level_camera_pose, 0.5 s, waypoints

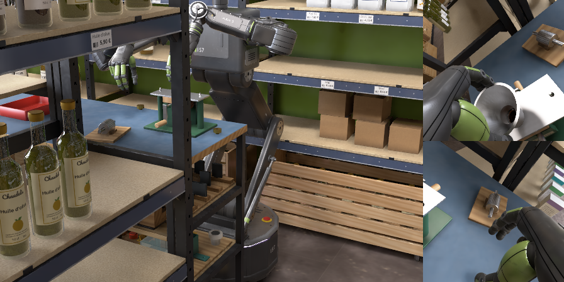R -295 476 2026, 18 98 -7, -37 0 -93, 60, tips 15 9 124, 24 84 125, 7 84 125, -9 40 66, -21 39 60. L -109 423 1917, 0 100 0, 49 0 87, 68, tips 15 -5 124, 24 -90 125, 7 -88 125, -10 -41 57, -21 -41 52. Base. Camera 607, 0 32 95, 100 1 0
R426619756518598493463500407060t500500500i500500500m500500500r500500500l500500500 L473606729500600500549500587068t500500500i500500500m500500500r500500500l500500500 B500500500

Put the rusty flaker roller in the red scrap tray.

R426619757518598493463500407060t500501499 L473592724500600500549500587054t503465495i498518500m500520496r499499499l500498499
